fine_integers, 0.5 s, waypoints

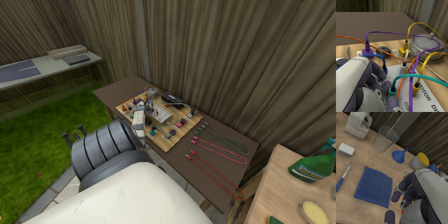R 391 -472 1203, 0 0 -100, 100 0 0, 6, tips 18 32 106, 18 62 108, 7 44 74, -10 40 66, -22 39 59. L 372 825 861, 65 19 -74, 23 -97 -5, 1, tips 19 -35 106, 18 -58 108, 7 -45 63, -10 -43 55, -22 -42 51. Base. Head 58 43. Camera 91 69 1559, 38 62 -69, 85 -52 0
39064,-47170,120278,-22223,-22196,43,644,1809,3154,10619,1824,6243,10785,659,4353,7385,-980,4029,6599,-2152,3948,5938,37154,82479,86089,-27987,-3029,-10732,131,1947,-3525,10612,1846,-5833,10806,664,-4480,6261,-1007,-4343,5531,-2222,-4157,5059,0,0,0,10196,7592

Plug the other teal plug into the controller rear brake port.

39257,-47052,120252,-22219,-22192,80,672,1796,3134,10630,1822,6199,10742,659,4393,7362,-981,4024,6562,-2151,3946,5920,37338,82437,84872,-27036,-5535,-10243,0,2250,-6423,8413,2549,-3032,8599,663,-4527,6224,-1020,-4354,5512,-2161,-4198,5030,-13,0,3,10177,7593
